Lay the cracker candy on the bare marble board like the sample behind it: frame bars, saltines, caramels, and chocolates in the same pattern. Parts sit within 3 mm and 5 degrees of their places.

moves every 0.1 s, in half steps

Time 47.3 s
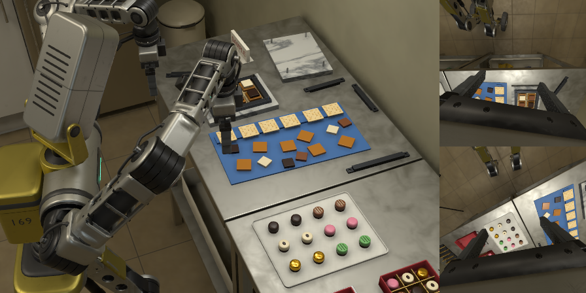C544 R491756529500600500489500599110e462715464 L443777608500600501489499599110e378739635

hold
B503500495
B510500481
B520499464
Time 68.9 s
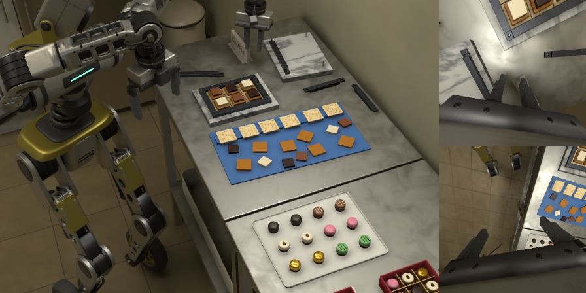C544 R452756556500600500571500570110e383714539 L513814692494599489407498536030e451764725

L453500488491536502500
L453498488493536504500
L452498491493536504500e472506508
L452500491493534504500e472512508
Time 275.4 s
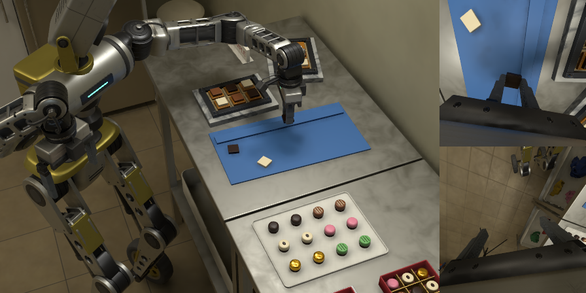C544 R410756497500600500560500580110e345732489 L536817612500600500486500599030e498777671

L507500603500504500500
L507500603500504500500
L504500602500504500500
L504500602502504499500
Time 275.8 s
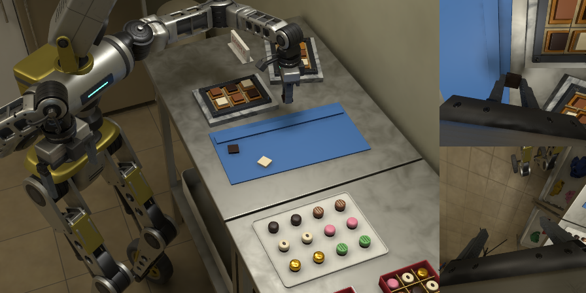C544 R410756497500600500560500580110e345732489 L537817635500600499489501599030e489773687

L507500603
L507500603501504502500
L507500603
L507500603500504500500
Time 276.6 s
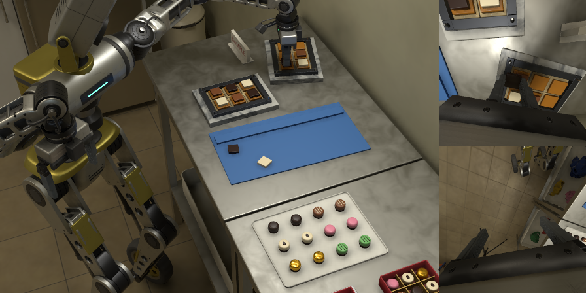C544 R410756497500600500560500580110e345732489 L540817680500600500495500600030e472761703

L505506588
L503516568
L501522541502502499500
L500520516
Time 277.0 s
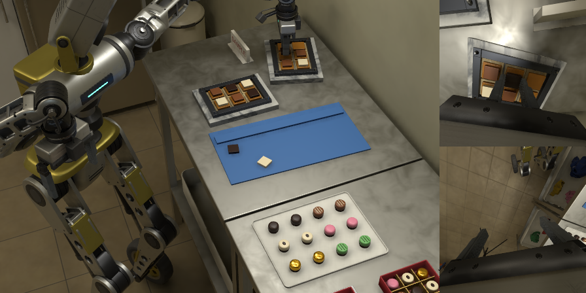C544 R410756497500600500560500580110e345732489 L541820696500600500497500600030e469760704

L500516503
L502512499
L502510499
L500506500
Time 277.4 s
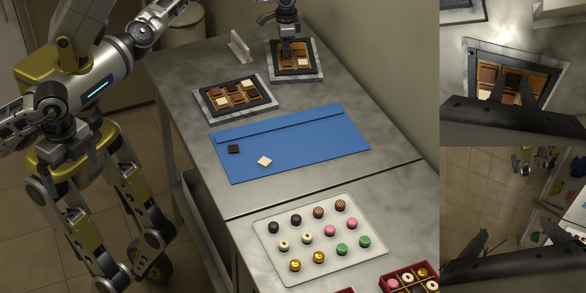C544 R410756497500600500560500580110e345732489 L541823696500600500497500600030e470760704

hold
L500502500
hold
hold
L500500500500500500510
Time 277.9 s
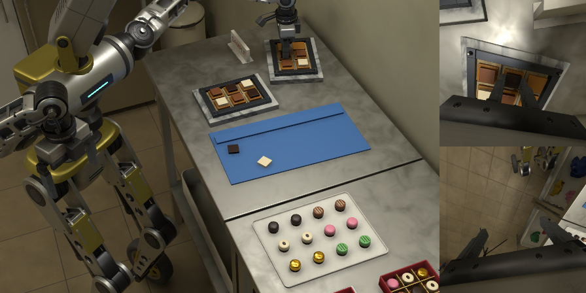C544 R410756497500600500560500580110e345732489 L541823696500600500497500600030e470760704

L500500500500500500509
hold
L500500500
L500498500
L500488500
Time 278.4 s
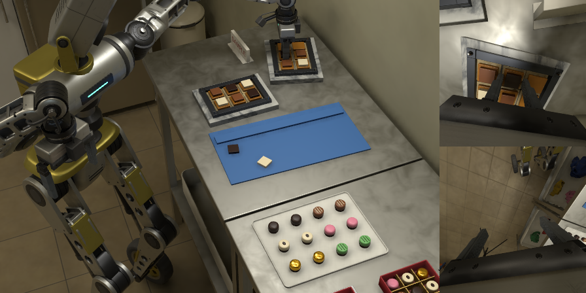C544 R410756497500600500560500580110e345732489 L541823696500600500497500600039e470760704

L499478496
L494476468500506500500
L489478438500512500500
L484486414498514501500
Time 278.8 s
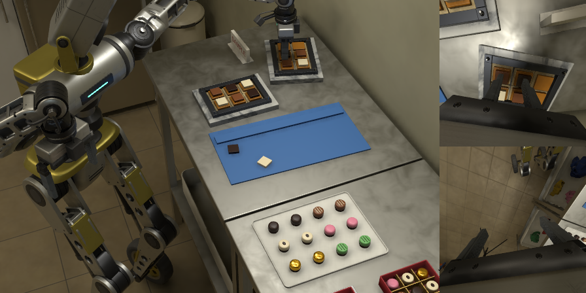C544 R410756497500600500560500580110e345732489 L539818687500600500503500600039e469759705

L481496398498518501500
L480500391500520500500
L480500391500518500500
L478500392500518500500
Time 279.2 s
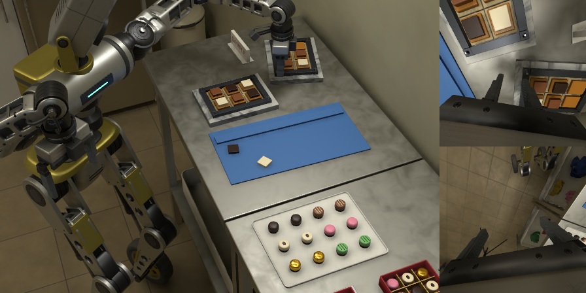C544 R410756497500600500560500580110e345732489 L535817666500600500515500599039e473762702

L478500392498518501500
L481500392498518501500
L480500391500520500500
L478500392500520500500
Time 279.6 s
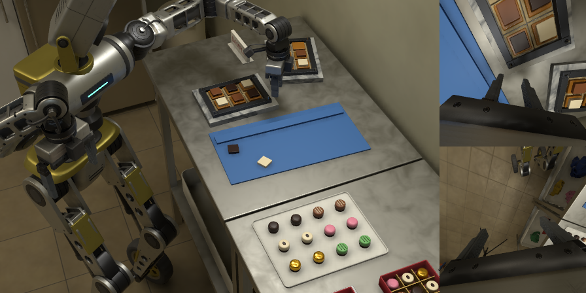C544 R410756497500600500560500580110e345732489 L530817639500600500531500595039e482770695

L480500394500518500500e548530445
L480500394500518500500
L478500392498520501500
L478502392498520501500
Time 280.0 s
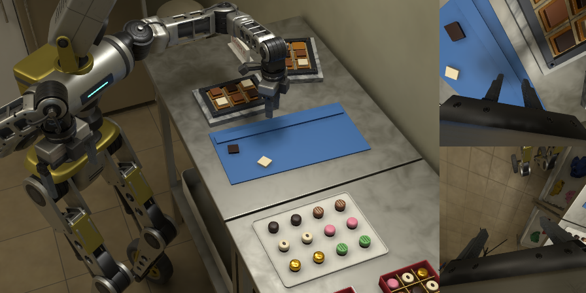C544 R410756497500600500560500580110e345732489 L526817618500600500543500590039e493776680

L481500392500518500500
L481500392500518500500
L480500394500518500500e529510411
L479504396500518500500e525492415
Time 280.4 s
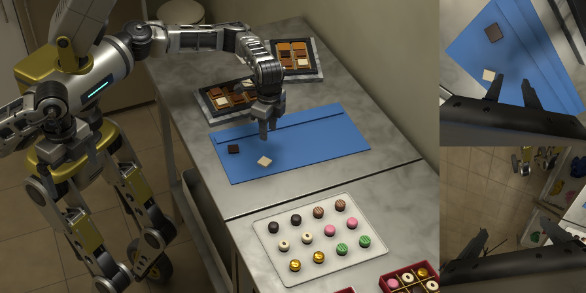C544 R410756497500600500560500580110e345732489 L520817591500600500557500582039e501781660

L482510402499518498500e517494419
L487526432499512498500e507508444
L493538464498506501500
L497530487
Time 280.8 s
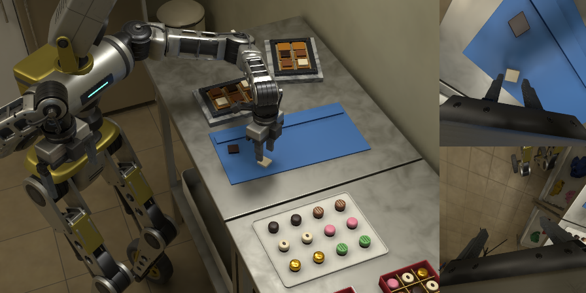C544 R410756497500600500560500580110e345732489 L518823578499600500563500578039e503782647

L499512496
hold
L500500500
hold
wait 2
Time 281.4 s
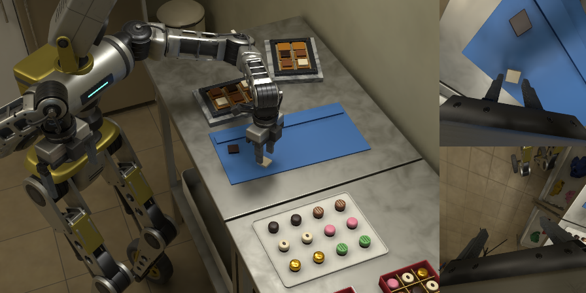C544 R410756497500600500560500580110e345732489 L518824578500600500563500578039e503782647

L500510500
L501520502
L501522502
L500520500
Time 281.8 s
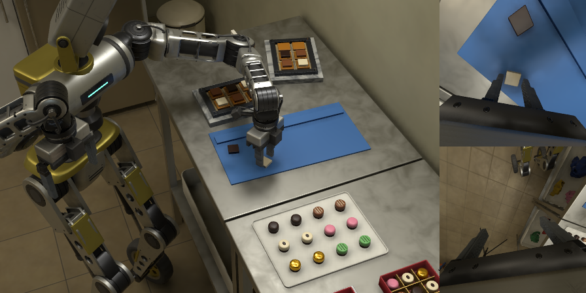C544 R410756497500600500560500580110e345732489 L518828578499600500563501578039e502784648

L500516500
L500508500
hold
hold
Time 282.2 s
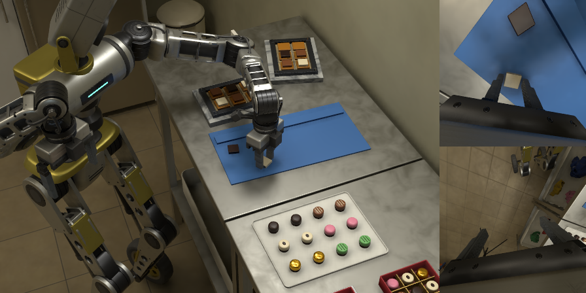C544 R410756497500600500560500580110e345732489 L518830578500600500563500578039e502785648

L500500500500500500496
hold
L500500500500500500496
hold
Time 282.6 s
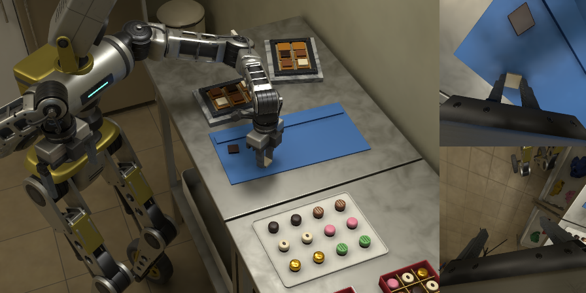C544 R410756497500600500560500580110e345732489 L518830578500600500563500578030e502785648

L500500500500500500496
hold
L500498500
L500488500
L500474500
L501456504
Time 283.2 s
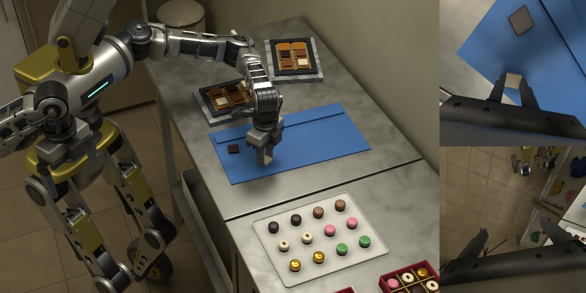C544 R410756497500600500560500580110e345732489 L518827578500600500563500578030e502784648

L503442516500496500500
L508452546500492500500
L513472579500488500500
L517488596500486500500
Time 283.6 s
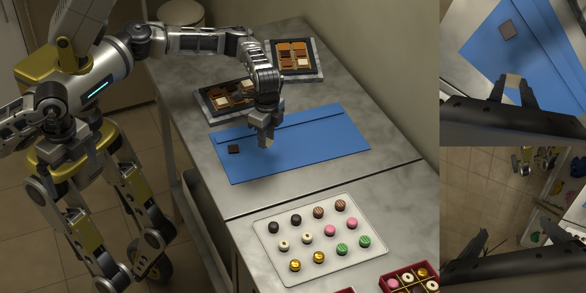C544 R410756497500600500560500580110e345732489 L519818585500600500560500580030e502780656

L518498601500484500500
L517500602501484502500
L517500602501484502500
L517500602500484500500
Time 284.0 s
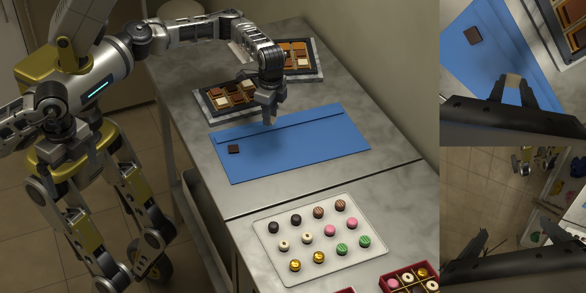C544 R410756497500600500560500580110e345732489 L524817611500600500548501588030e496777675

L518500603500484500500
L518500603503484500500
L517500602502484499500
L517500602500484500500
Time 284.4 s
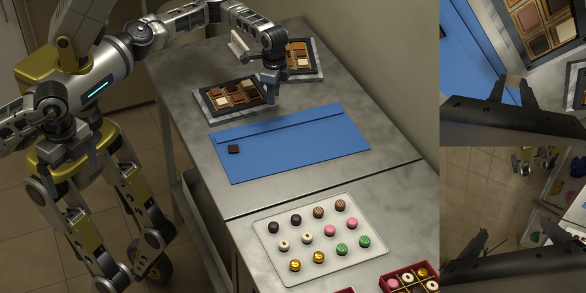C544 R410756497500600500560500580110e345732489 L527817633500600500537500593030e485771691

L518500603500484500500
L519500602500484500500
L517502602500484500500
L517500602502484499500
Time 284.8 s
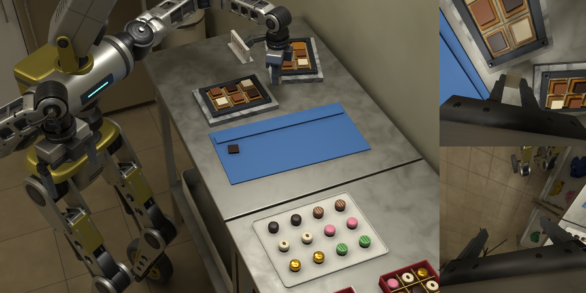C544 R410756497500600500560500580110e345732489 L531817656500600499525501597030e475764701

L518500603502484499500e467482523
L518500603501484502500
L519500602500484500500
L517502602500484500500
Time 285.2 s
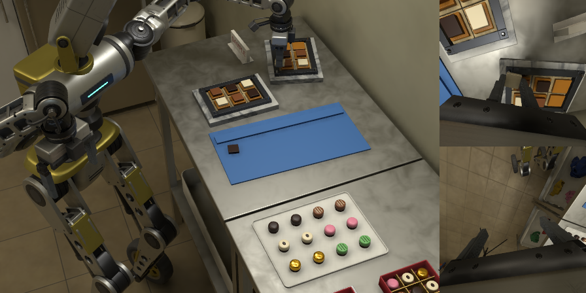C544 R410756497500600500560500580110e345732489 L536817679500600500513500599030e468760705

L517500602502484499500
L518500601502484499500
L517502596500484500500
L514510578500488500500
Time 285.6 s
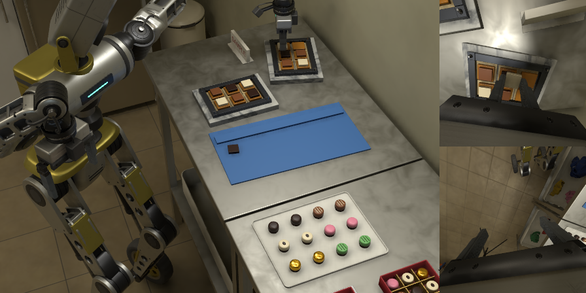C544 R410756497500600500560500580110e345732489 L539817699500600499502501600030e467759706

L509520553503492500500
L505522527
L502520509
L500514500
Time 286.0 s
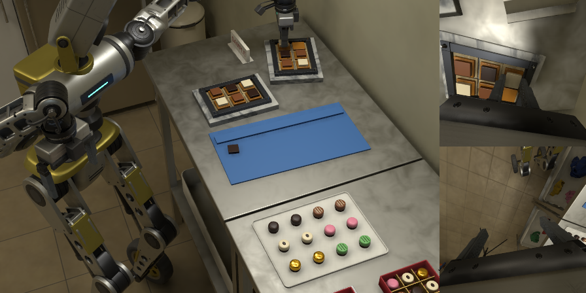C544 R410756497500600500560500580110e345732489 L541821709500600500497500600030e469760705

L500510497
L500506500
L500504500
hold
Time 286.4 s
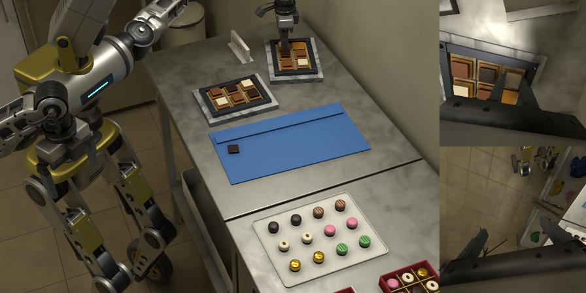C544 R410756497500600500560500580110e345732489 L541823709500600500497500600030e469761705

hold
hold
L500502500500500500510
L500502500500500500509
hold
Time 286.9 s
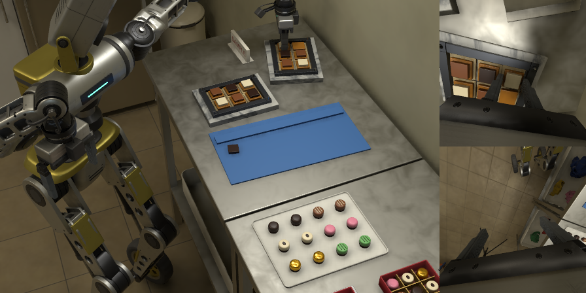C544 R410756497500600500560500580110e345732489 L541823709500600500497500600039e469761705

hold
L500494500
L500482500
L493474485
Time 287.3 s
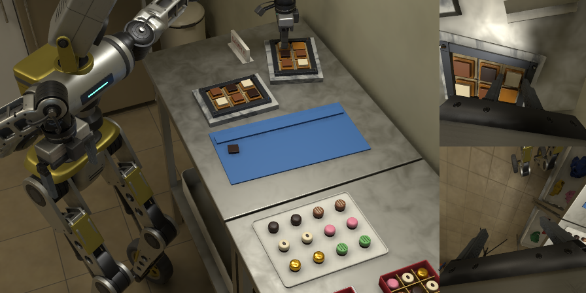C544 R410756497500600500560500580110e345732489 L541821709500600500497500600039e469760705

L485474458
L477482433500498500500
L469492415
L463498405498498501500e481494509
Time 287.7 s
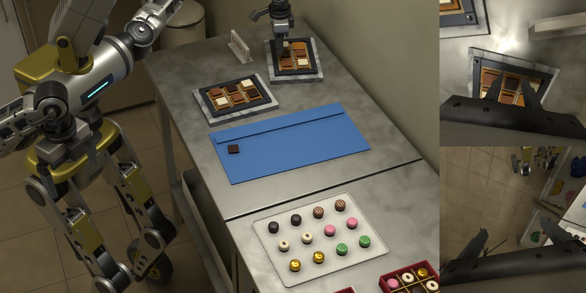C544 R410756497500600500560500580110e345732489 L535817693500600501496499600039e465757707

L463500402e491504505
L463500402498498501500
L463500402
L463500402500498500500
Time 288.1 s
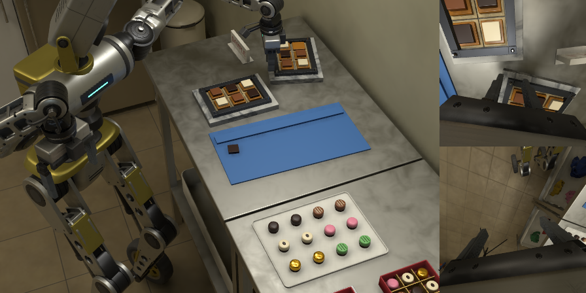C544 R410756497500600500560500580110e345732489 L526817671500600500495500600039e464758707

L463500402
L463502402498498501500
L463500402
L463500402498498501500
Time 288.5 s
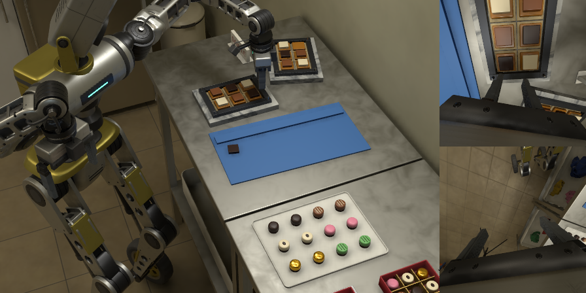C544 R410756497500600500560500580110e345732489 L518817649500600500494500600039e470761704

L463500402
L463500402
L465500404500498500500
L465500404
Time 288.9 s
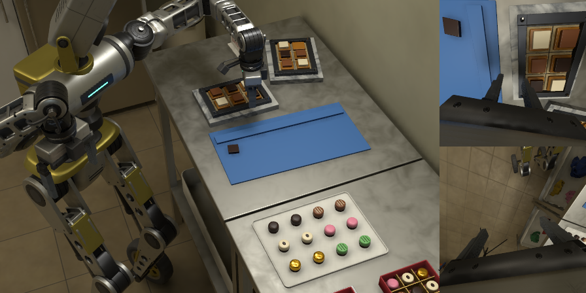C544 R410756497500600500560500580110e345732489 L510817628500600500492500600039e481768696

L465500404500498500500
L463500402e558530423
L463500402498498501500e553528417
L465502404e546532413
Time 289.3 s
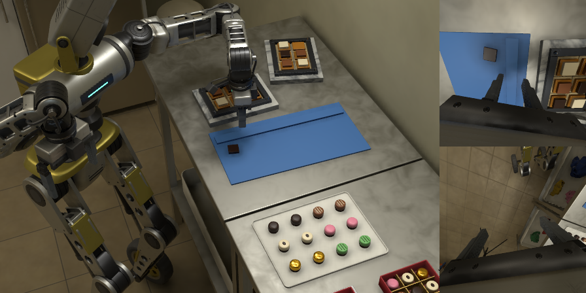C544 R410756497500600500560500580110e345732489 L502817606500600500491500600039e494776679

L466508408500498500500e539528408
L471518427
L483534456
L493534480
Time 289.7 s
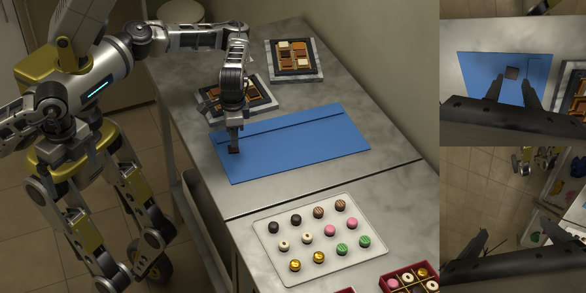C544 R410756497500600500560500580110e345732489 L497823593500600501490499600039e500782663

L498520494
hold
L500500500
hold
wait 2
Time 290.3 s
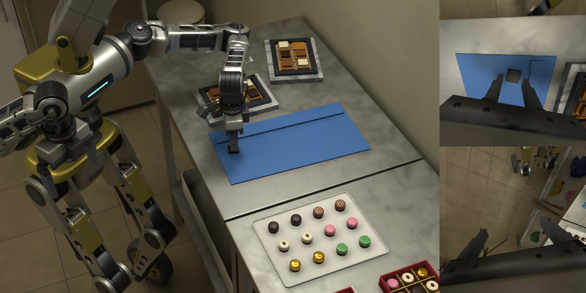C544 R410756497500600500560500580110e345732489 L496824592500600500491500600039e500783663

L500510500
L500520500
L500522500
L500520500
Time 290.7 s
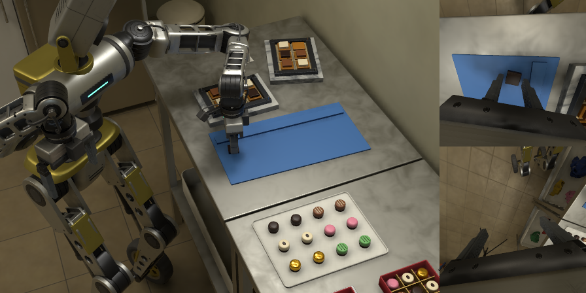C544 R410756497500600500560500580110e345732489 L496827592500600500491500600039e499784663

L500516500
L501510502
hold
L500500500
